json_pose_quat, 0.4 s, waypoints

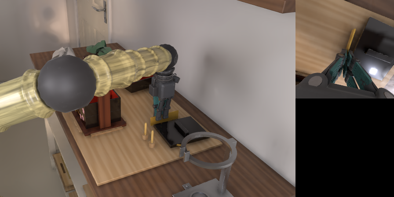R 834 -49 908, 0 0 -100, 24 -97 0, 3. Base. Camera 524 -967 1517, 23 84 -49, 97 -25 4
{"arm": {"position": [0.834, -0.049, 0.908], "rotation": [0.001, -0.992, -0.123, 0.000], "gripper": 0.003}, "base": [0.000, 0.000, 0.000]}

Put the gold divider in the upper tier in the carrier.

{"arm": {"position": [0.807, -0.037, 0.977], "rotation": [0.001, -0.992, -0.123, -0.001], "gripper": 0.000}}
